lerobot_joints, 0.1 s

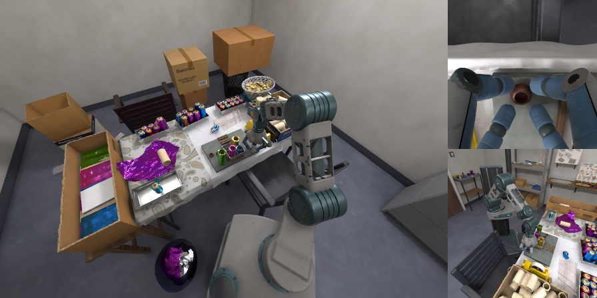R joints 10 -42 38 101 0 42 -61, 565 188 47, -1 0 -100, -6 100 0, 32, tips 0 -26 158, 25 0 158, 0 26 158, -25 0 158. Torso joints 543. Base. Head 19 54. Camera 9 187 765, 56 19 -81, 32 -95 0
{"j1.pos": 10.1, "j2.pos": -42.4, "j3.pos": 37.9, "j4.pos": 100.7, "j5.pos": -0.2, "j6.pos": 41.8, "j7.pos": -60.7, "grip.pos": 20, "thumb_x.pos": 0.0, "thumb_y.pos": -25.7, "thumb_z.pos": 157.7, "index_x.pos": 25.5, "index_y.pos": 0.0, "index_z.pos": 157.6, "middle_x.pos": 0.0, "middle_y.pos": 25.8, "middle_z.pos": 157.5, "ring_x.pos": -25.2, "ring_y.pos": 0.0, "ring_z.pos": 157.6, "t1.pos": 542.9, "forward.pos": 0.0, "left.pos": 0.0, "turn_left.pos": 0.0, "pan.pos": 18.5, "tilt.pos": 54.2}

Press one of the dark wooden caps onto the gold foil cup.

{"j1.pos": 10.7, "j2.pos": -43.0, "j3.pos": 38.2, "j4.pos": 102.4, "j5.pos": -0.1, "j6.pos": 39.3, "j7.pos": -60.7, "grip.pos": 20, "thumb_x.pos": 0.0, "thumb_y.pos": -25.8, "thumb_z.pos": 157.7, "index_x.pos": 25.6, "index_y.pos": 0.0, "index_z.pos": 157.6, "middle_x.pos": 0.0, "middle_y.pos": 25.0, "middle_z.pos": 157.7, "ring_x.pos": -25.3, "ring_y.pos": 0.0, "ring_z.pos": 157.6, "t1.pos": 543.0, "forward.pos": 0.0, "left.pos": 0.0, "turn_left.pos": 0.0, "pan.pos": 18.5, "tilt.pos": 54.1}
